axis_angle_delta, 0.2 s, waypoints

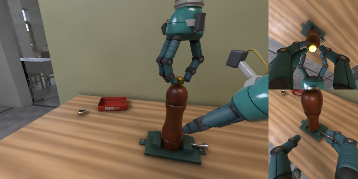R 455 -34 142, 47 47 -75, 71 -71 0, 71, tips 0 -45 146, 12 43 147, -12 43 147. L 521 27 220, 0 1 -100, 65 -76 -1, 32, tips 0 25 145, 12 -24 146, -12 -24 147. Base. Head 20 19. Camera 196 31 293, 89 32 -33, 34 -94 0

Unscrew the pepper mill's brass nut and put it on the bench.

right position: 0.0 0.0 0.0; gripper: 7.1; thumb: 0.0 0.0 0.0; index: 0.0 0.0 0.0; middle: 0.0 0.0 0.0
left position: 0.0 0.0 0.0; rotation: 0.01 0.03 1.00 0.2; gripper: 1.8; thumb: 0.0 -0.8 0.1; index: 0.0 0.8 0.1; middle: 0.0 0.9 0.0
base: 0.0 0.0 0.0
